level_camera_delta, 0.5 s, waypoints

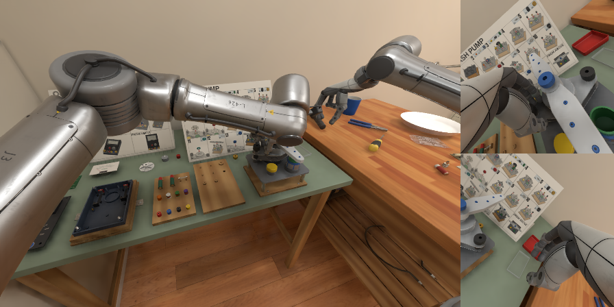R 340 263 572, -1 100 0, -46 0 89, 30, tips 15 28 134, 25 74 135, 7 74 136, -11 44 72. L 112 326 482, 0 100 1, 30 1 -96, 32, tips 15 -29 134, 25 -76 136, 7 -78 136, -11 -44 71. Base. Camera 460, 0 59 81, 100 0 0

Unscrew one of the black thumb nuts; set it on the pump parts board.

R499499499500500500499t500500500i500500500m501500500r500500500 L474500503499503501496t500501500i500504499m499505498r500500500 B500500500
